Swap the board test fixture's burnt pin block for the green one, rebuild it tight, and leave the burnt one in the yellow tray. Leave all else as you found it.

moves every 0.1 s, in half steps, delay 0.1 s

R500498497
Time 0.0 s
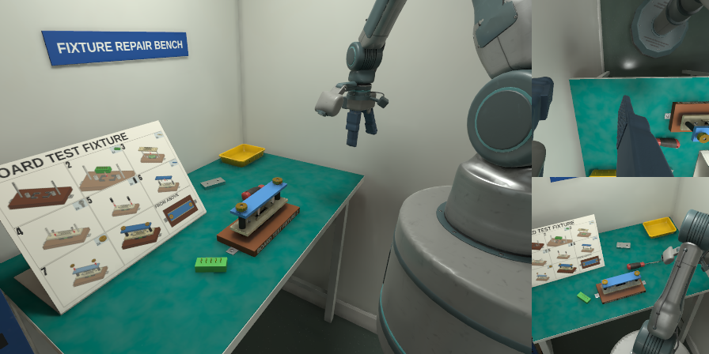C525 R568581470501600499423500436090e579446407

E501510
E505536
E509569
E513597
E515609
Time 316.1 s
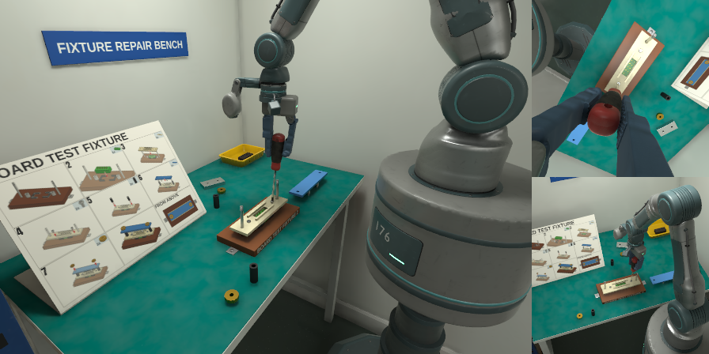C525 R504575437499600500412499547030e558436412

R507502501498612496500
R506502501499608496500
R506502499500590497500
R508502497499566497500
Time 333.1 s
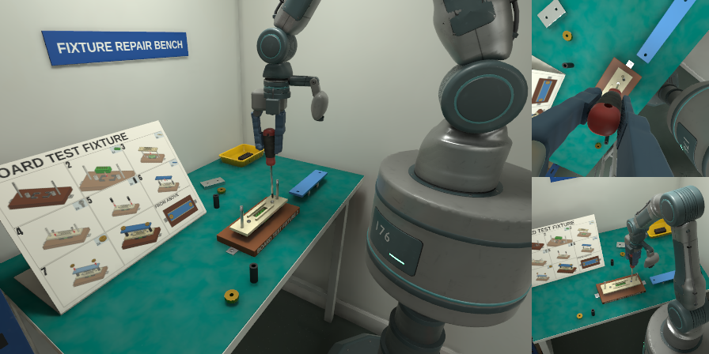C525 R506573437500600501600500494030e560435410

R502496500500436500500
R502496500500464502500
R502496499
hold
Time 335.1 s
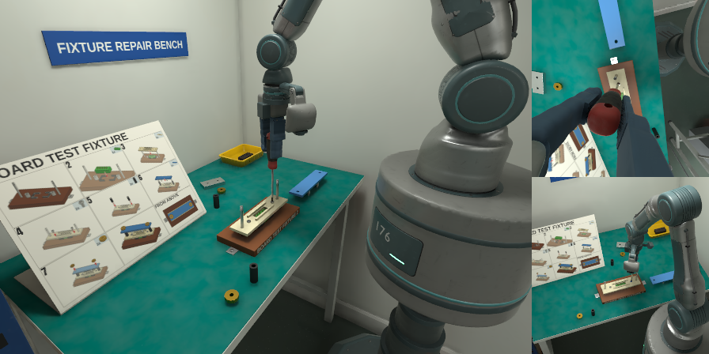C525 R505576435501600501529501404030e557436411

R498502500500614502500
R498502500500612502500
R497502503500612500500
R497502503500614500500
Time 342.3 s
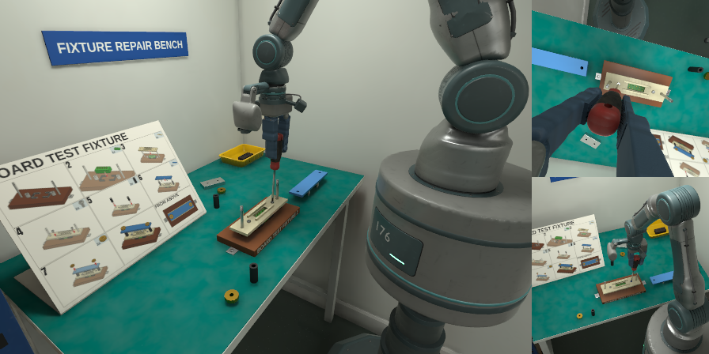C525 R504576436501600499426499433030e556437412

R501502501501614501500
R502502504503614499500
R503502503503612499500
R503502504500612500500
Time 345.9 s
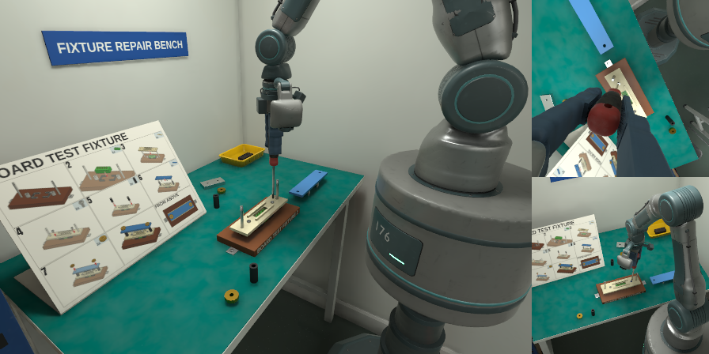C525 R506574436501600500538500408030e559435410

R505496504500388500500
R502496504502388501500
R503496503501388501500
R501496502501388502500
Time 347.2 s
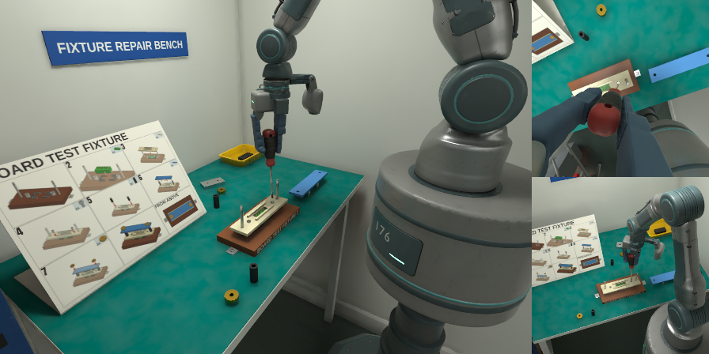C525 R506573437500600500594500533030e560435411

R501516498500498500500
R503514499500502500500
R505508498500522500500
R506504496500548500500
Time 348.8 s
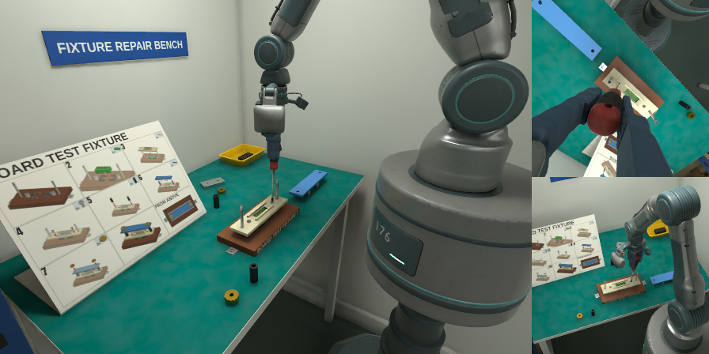C525 R504576435501600500468500405030e556436411

R498502501499614503500
R498502501500614500500
R499502501500614500500
R501502503500610500500
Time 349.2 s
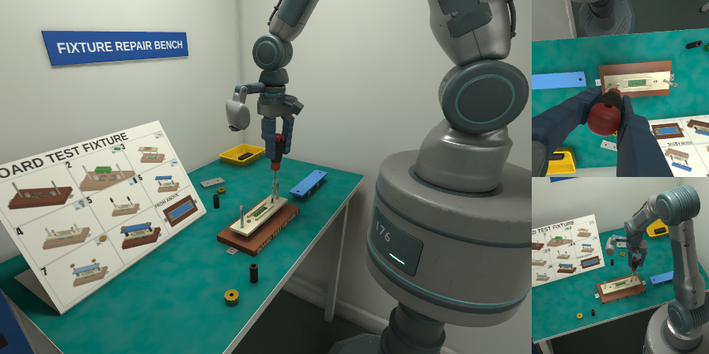C525 R503576436501600500409500457030e556437411

R503502503499584502500
R502496498500500500500
hold
hold
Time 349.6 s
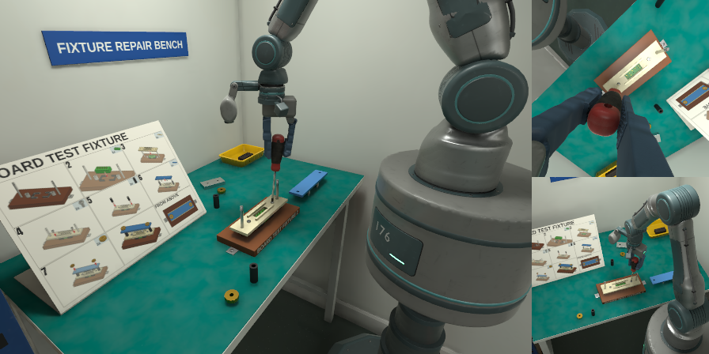C525 R503576436500600499401500486030e556437411

hold
hold
R504494499
R502476498
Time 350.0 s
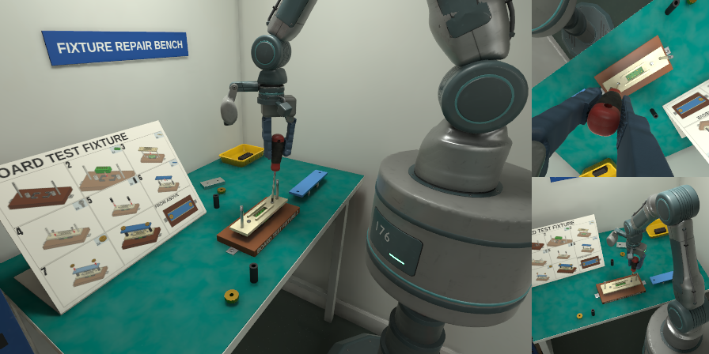C525 R503576436500600500401500485030e556437411

R502452498
R502430498
R504418501
R504418515500506500500
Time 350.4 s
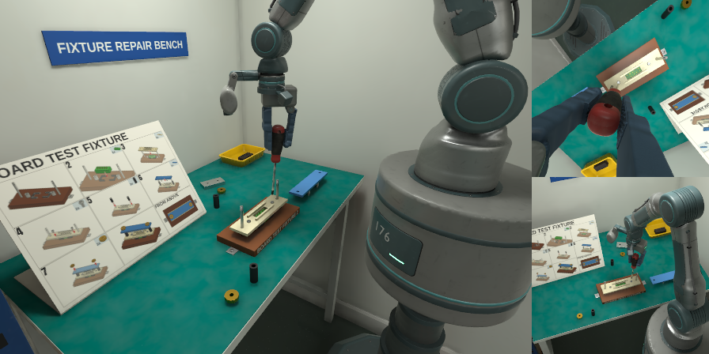C525 R503566436500600500401500485030e565432407

R505430537500514500500
R505458571500526500500
R508486601500536500500
R509508616500540500500
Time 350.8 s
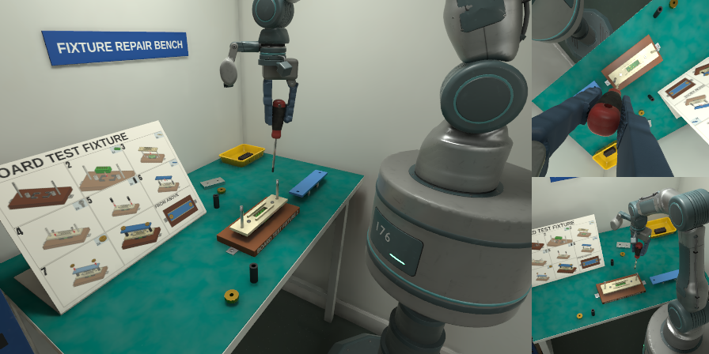C525 R504554446500600499400500499030e568432411

R511518620500542500500
R512530617502542500500
R510542612504540499500
R509554607504538499500
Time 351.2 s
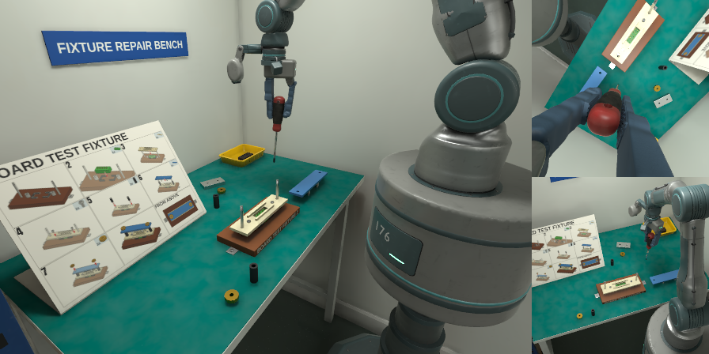C525 R506559471500600498404500528030e562438425

R509562602504536501500
R510566598503536501500
R509568589503532501500
R507566568503524501500
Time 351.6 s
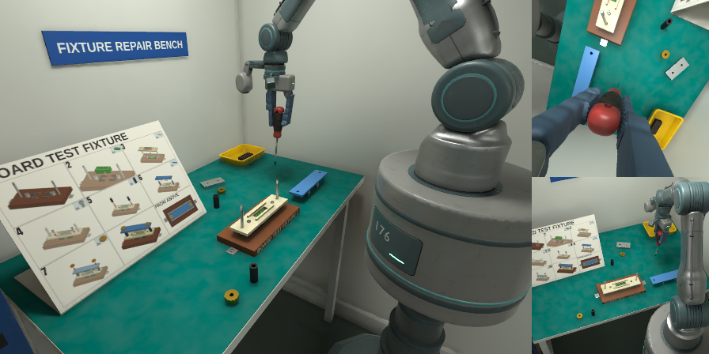C525 R507572492500600499415501553030e556449440

R504564543503516501500
R504552519503508500500
R502538506
R502518499
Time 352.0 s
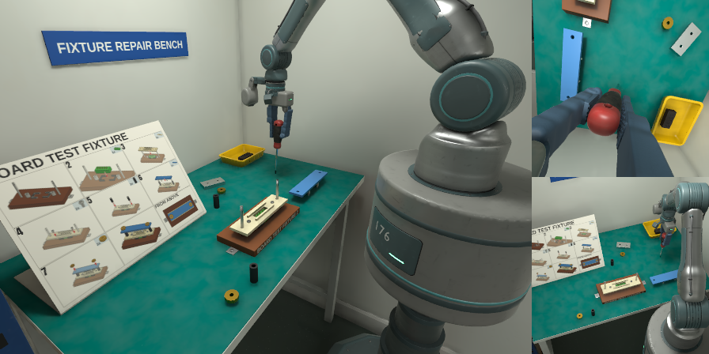C525 R508585501500600500421500561030e552456447

hold
hold
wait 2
R503500498
R503504498
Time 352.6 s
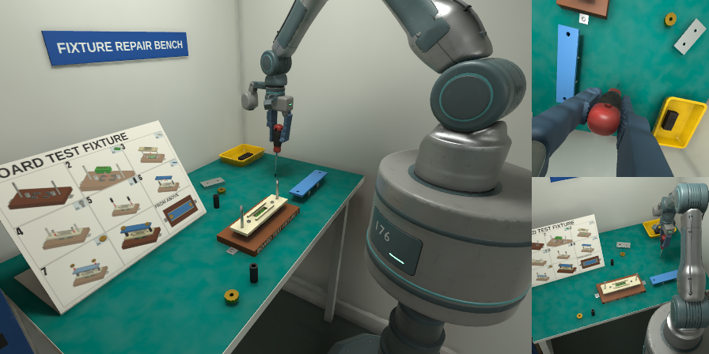C525 R508587501500600500420500561030e552456448

R503506498
R502506499
R502504499
R502496499
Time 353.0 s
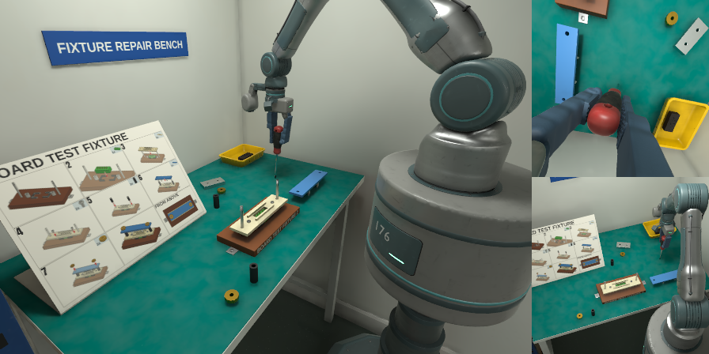C525 R508588501500600500420500561030e551457448

hold
hold
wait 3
R503498498500500500506
hold
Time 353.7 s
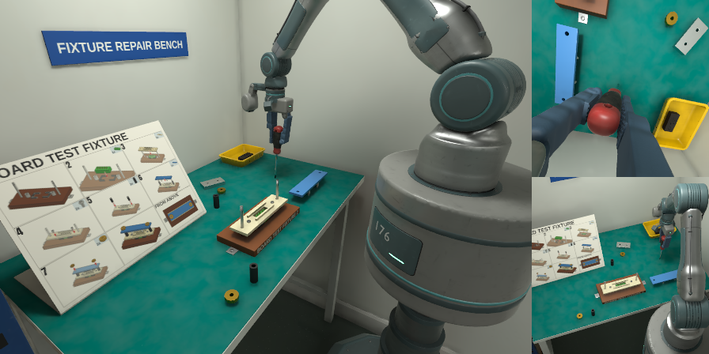C525 R508588501500600500420500561030e551457448

hold
R497498492
R489500483
R476506466
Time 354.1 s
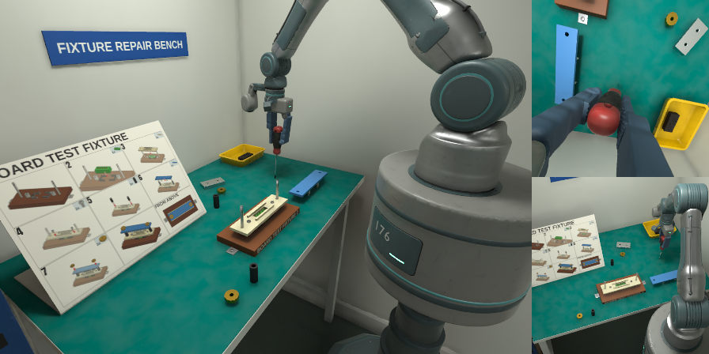C525 R506588499500600501420500561031e550457447

R464514447
R454524434
R453534433
R456544436
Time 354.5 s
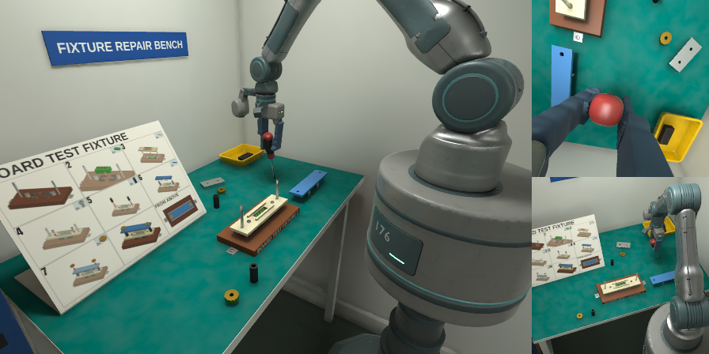C525 R497593487500600501420500560031e544458443

R459552440
R463562445
R470570450
R475572461
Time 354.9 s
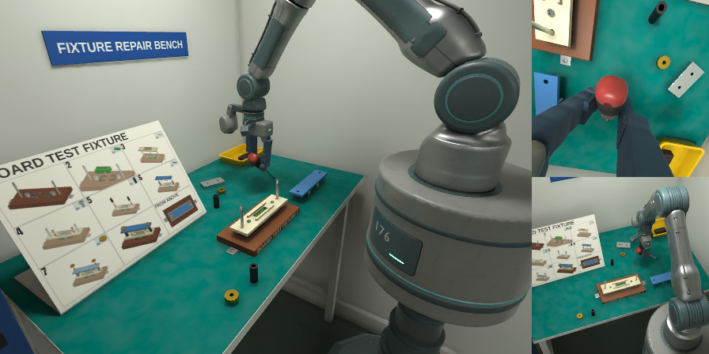C525 R489605476501600501420500560031e535465441

R480568467
R487560477
R493548485
R497532492
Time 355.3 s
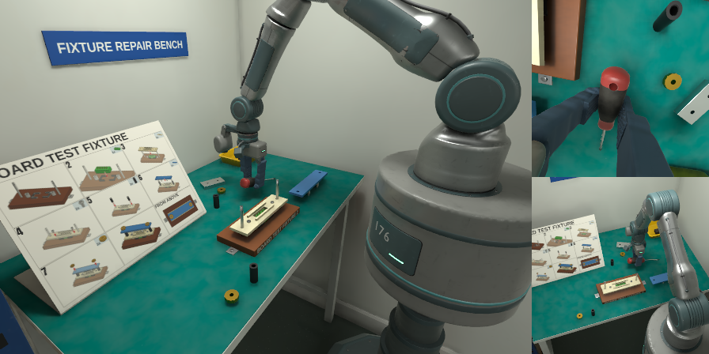C525 R485618472500600500420500560031e528473442

R498520494
R499514496
R500512497500502500515
R500508497
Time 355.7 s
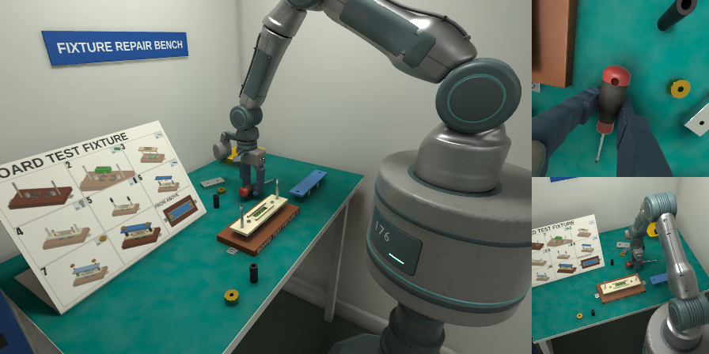C525 R485622471500600500420500561031e526477442

hold
hold
R504496499
hold
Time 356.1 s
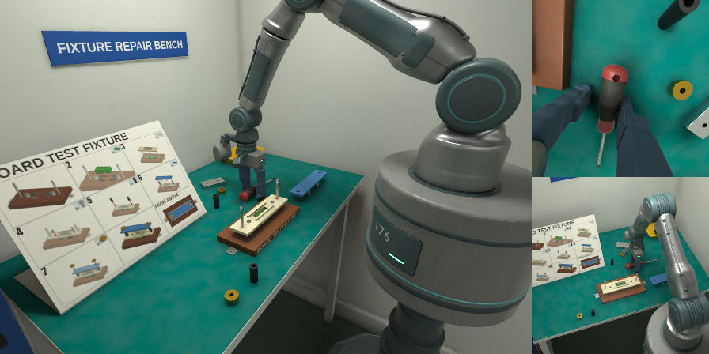C525 R485623471500600500421500561046e525477442

hold
hold
R500486500
R498474501
R498452501500498500500
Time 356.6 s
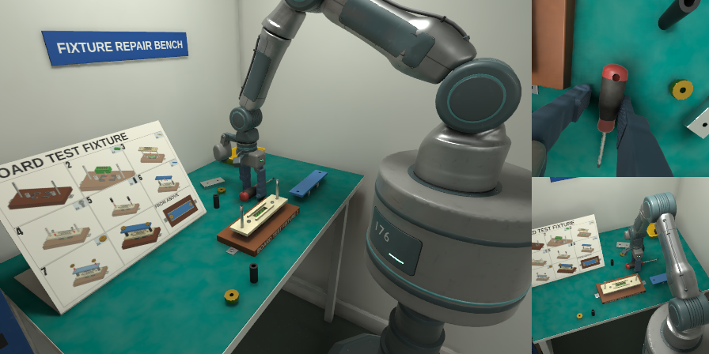C525 R485622471500600500421500561046e526476442

R499436498500496500500
R497436492500484500500
R493448488500470500500
R490464485500460500500
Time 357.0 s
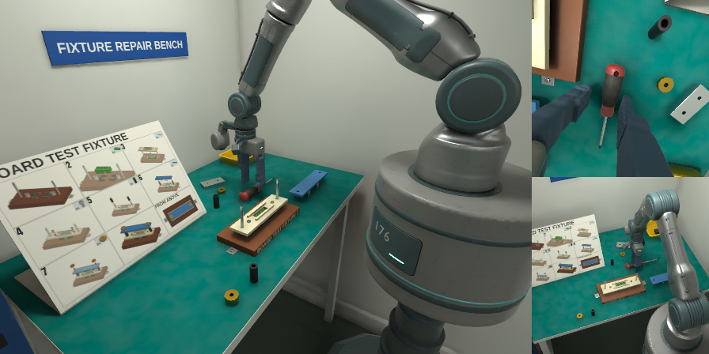C525 R484610470500600500416500555046e530468438

R487472482500454500488
R482476478500440500500
R478476472500424500500
R475474467500412500500
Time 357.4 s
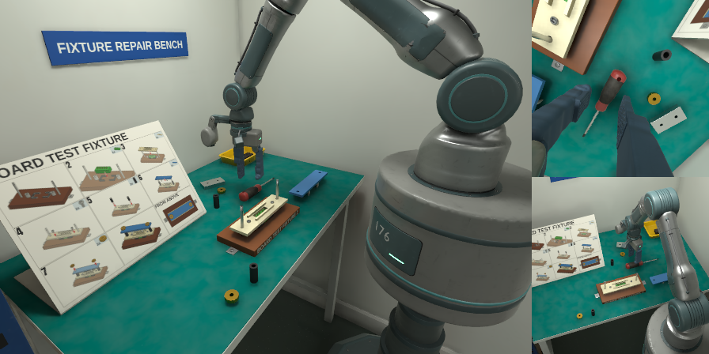C525 R480605467500600500402500519034e530465434

R472472465500406500500
R472472464500404502500
R471472465500402502500
R472472464500402500500
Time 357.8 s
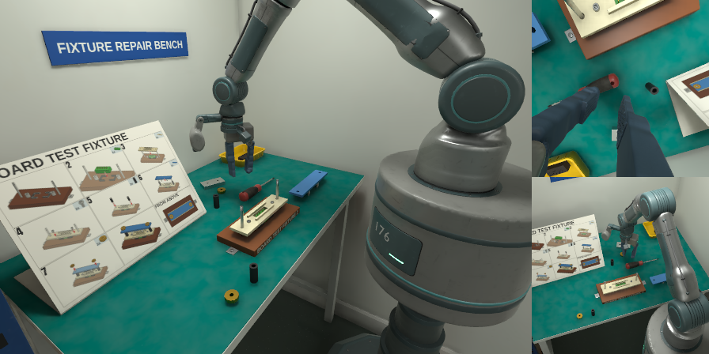C525 R474600459500600500412500452034e529463429

R471472464500402500500
R472472462500402500500
R472472466500404500500
R475474468500412500500
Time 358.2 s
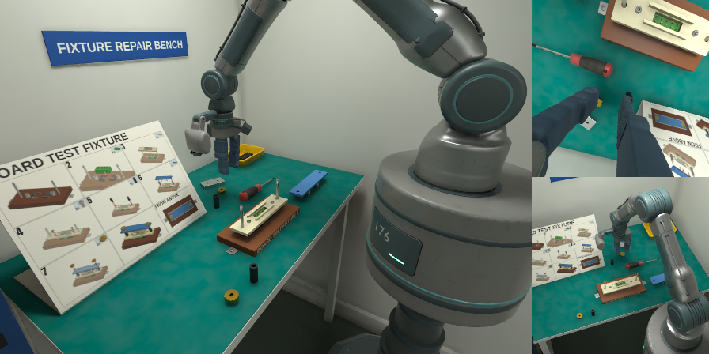C525 R467594452500600500465500406034e528461424

R479478471500422500500
R483484478500442500500
R490488486500460500500
R497492494500480500500
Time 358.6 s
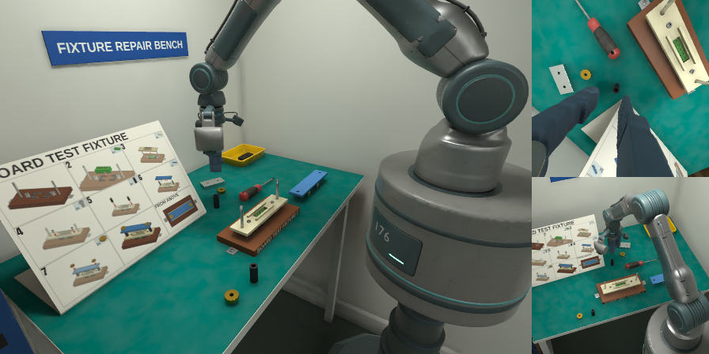C525 R463591447500600500515500401034e527461421

hold
hold
R502498498
R502502498
R502520498
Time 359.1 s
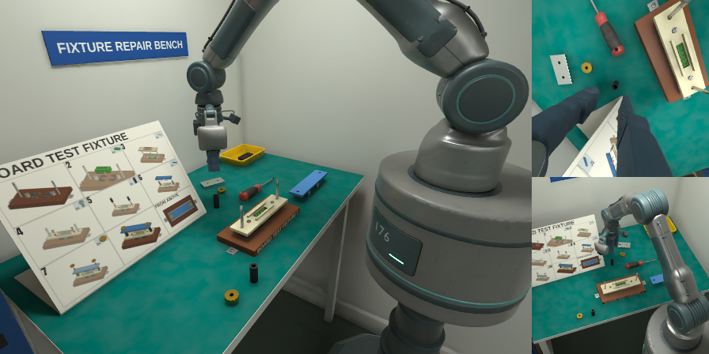C525 R462591447500600500520500402034e527461420

R502544498
R502570498
R502584498
R504584499
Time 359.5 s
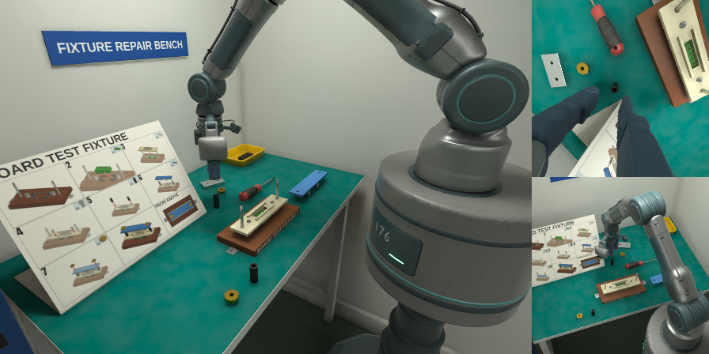C525 R462602447500600500520500402034e521469423

R502572498
R502558500
R502546500
R504530503
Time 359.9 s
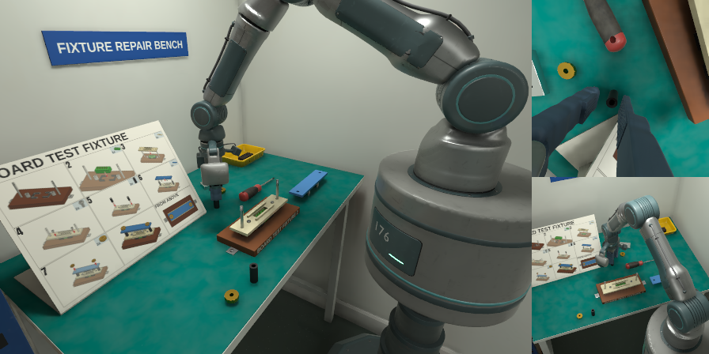C525 R462617447500600500520500402034e516477425

R501516504
R502504502
R502500500
hold
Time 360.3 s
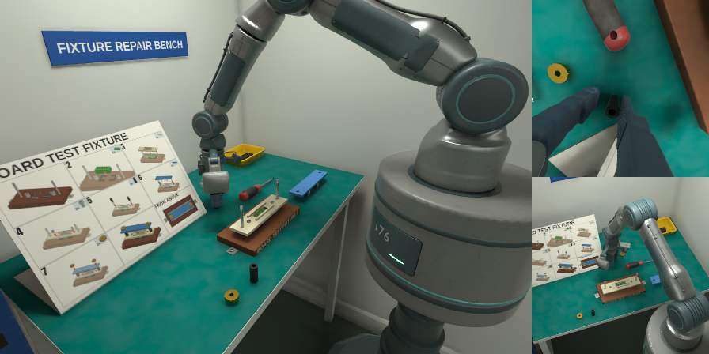C525 R462621447500600500520500402034e515479426

R502498498500500500480
R502496498
hold
hold
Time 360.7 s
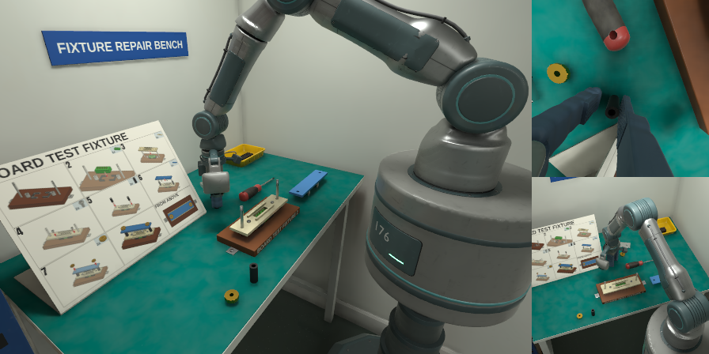C525 R462620447500600500520500402017e515479426

hold
hold
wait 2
R502476500
R504454499
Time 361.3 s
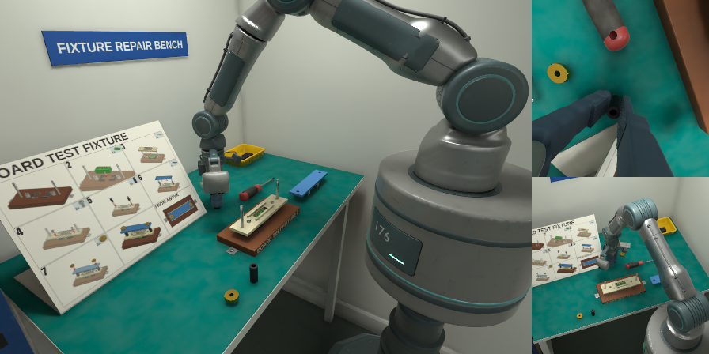C525 R462620447500600500520500402017e516478425

R511432498500496500500
R521424496500490500500
R542428495500482500500
R564438490500472500500
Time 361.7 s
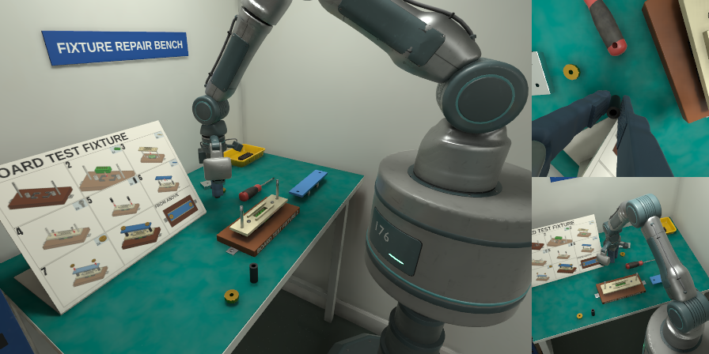C525 R465607447500600500525500403017e523467423

R588446489500460500500
R602450486500452500500
R611452485501450498500
R612454486501450498500
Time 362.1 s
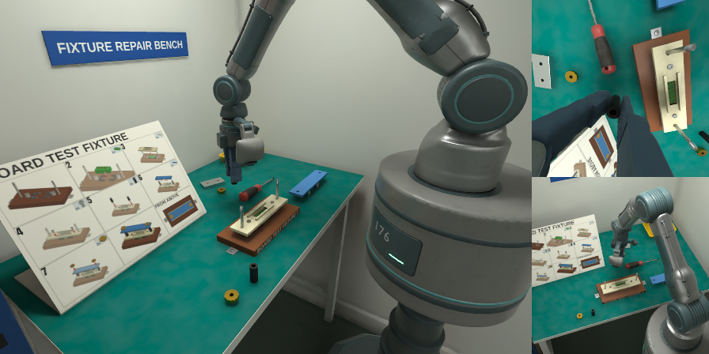C525 R483596445499600500552500415017e536452421

R610456487499450497500
R604462486500452497500
R582482487500462497500
R560506490500474497500
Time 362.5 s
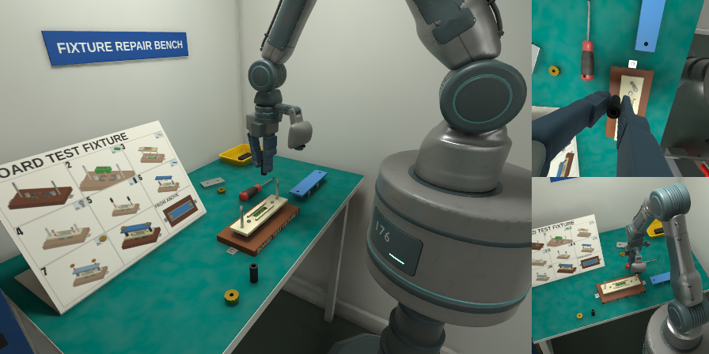C525 R505588442499600500578500438017e550442418

R532524496500486497500
R512526499
R504516499
R502504499
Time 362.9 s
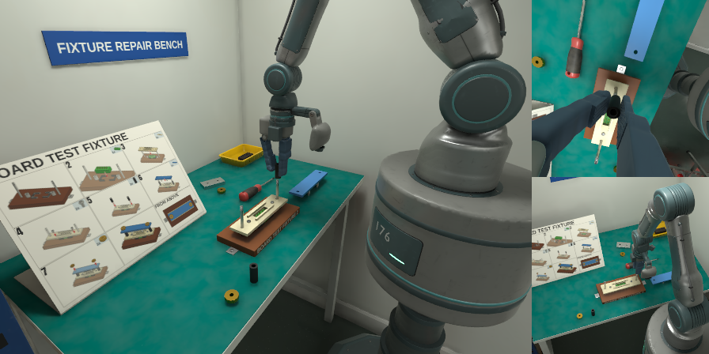C525 R510593441501600500584499445017e548444420

R503498498
hold
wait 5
R500496500
R499498498
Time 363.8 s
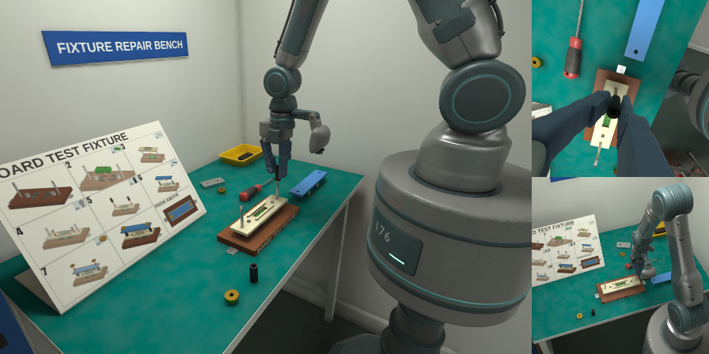C525 R510593441501600500583499445017e548444420

R499502498
R502504499
R503504501
R503504498
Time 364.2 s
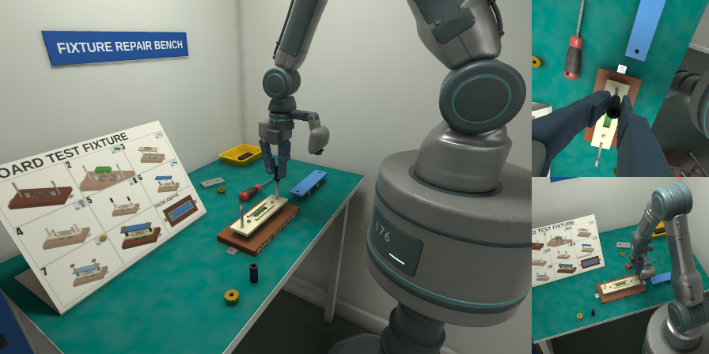C525 R510594441501600500583499445017e547444420

R502506499
R502504499
hold
hold
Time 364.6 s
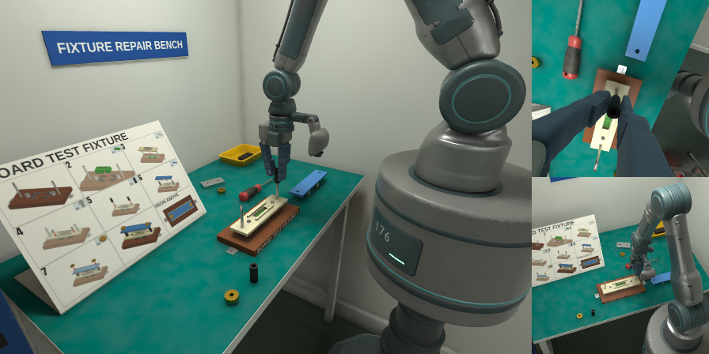C525 R510595441501600500583499445017e546445421

hold
R502516499
R502534499
R502548499
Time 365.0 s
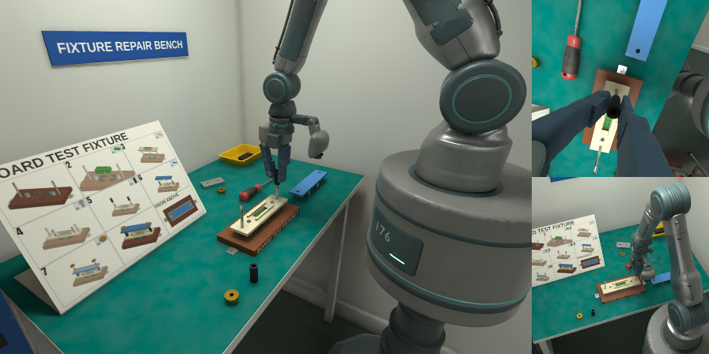C525 R510599441501600500583499445017e543447422

R502546499
R502538499
R502526499
R502518499
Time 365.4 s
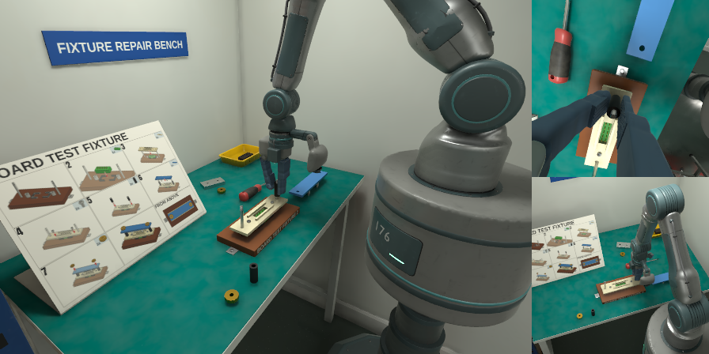C525 R510607441501600500583499445017e537453426

R502512499501500502515
R502506499
hold
hold
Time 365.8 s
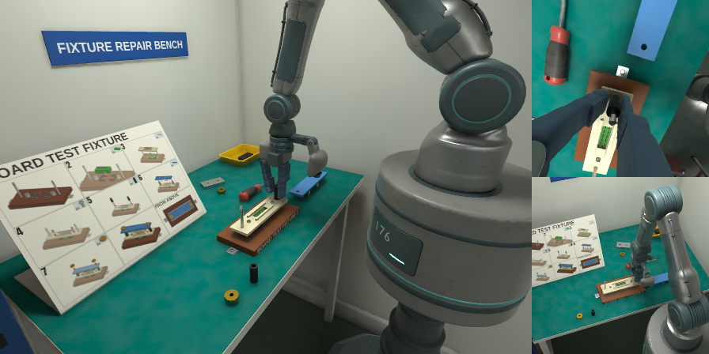C525 R510609441500600500583500445032e536455426

hold
hold
R505486497
R507472496
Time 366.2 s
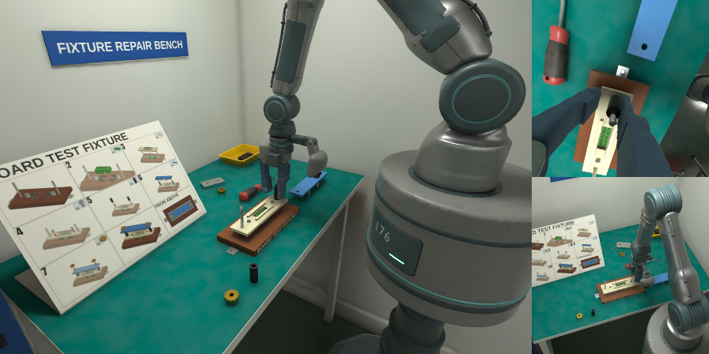C525 R510609441500600500583500445032e537454426

R507450496
R502432496
R499418488
R497420473
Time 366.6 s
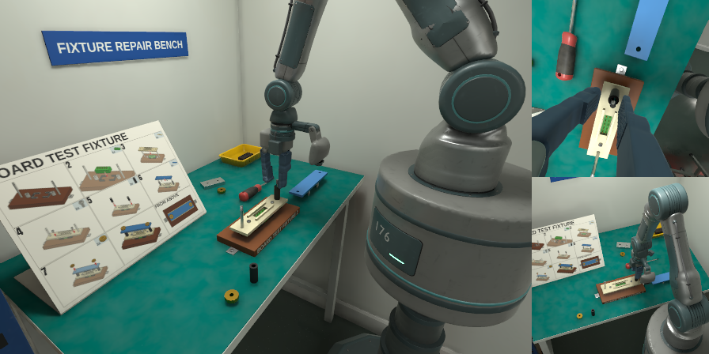C525 R510596440500600500583500445032e545445421

R489446437
R481476404499500498503
R475496380
R474502373
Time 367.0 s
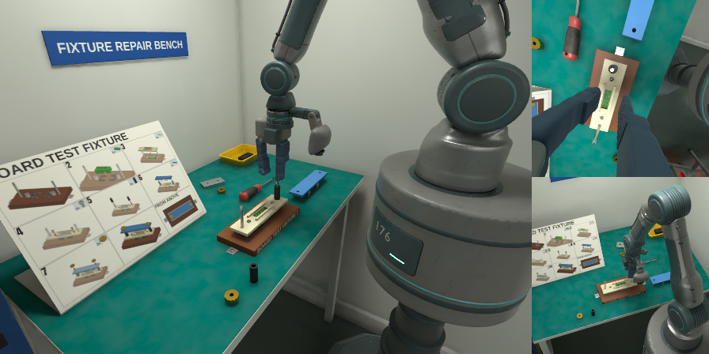C525 R506589423501600501583500445032e548440408

R475502370
R476502367
R474502365497500502500
R474502368
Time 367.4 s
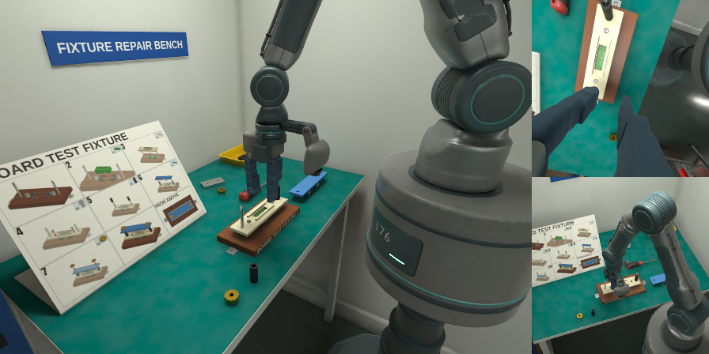C525 R500590396500600501583500445035e544441394

R477502376
R478500389
R485500416
R491500443
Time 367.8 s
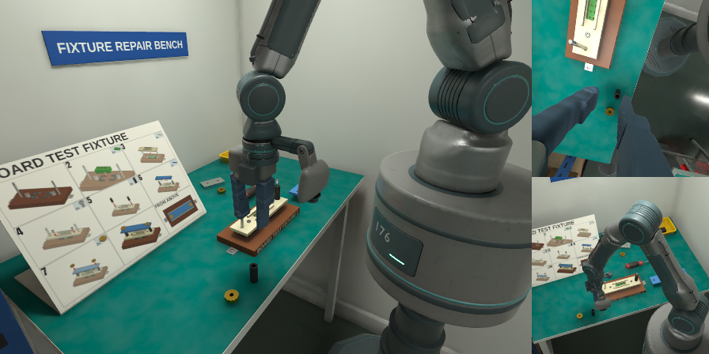C525 R495590374500600501583501445035e542443382

R497500473
R499500491
hold
hold
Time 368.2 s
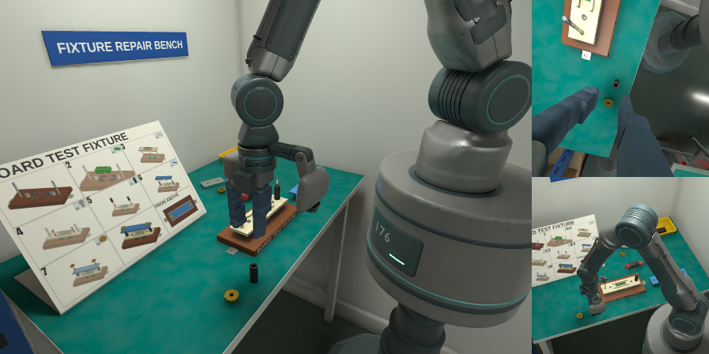C525 R495590370500600500583500445035e542443380

R502498499
hold
R502510499
R503532501
R501558502
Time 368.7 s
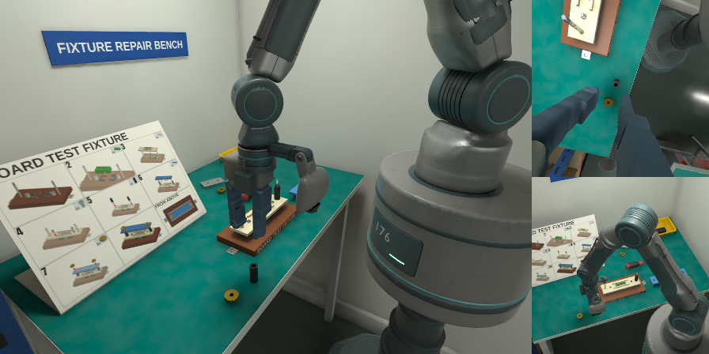C525 R495592370500600500583500445035e539445379

R501580502
R504586502
R504580502
R504564502
